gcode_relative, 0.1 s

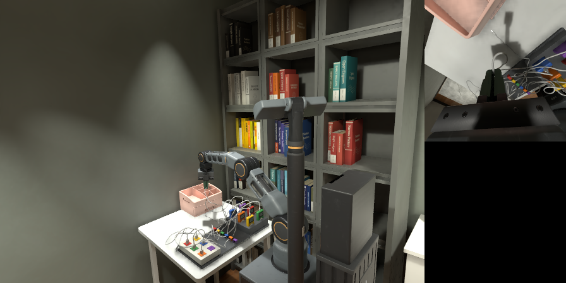R 655 -49 233, 11 0 -99, -62 -78 -6, 3. Base. Camera -434 832 762, 74 -65 -18, -67 -74 -6

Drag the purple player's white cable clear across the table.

G91 G1 X-0.5 Y-9.1 Z-10.8 A-0.1 B2.0 C-0.6 S3.2
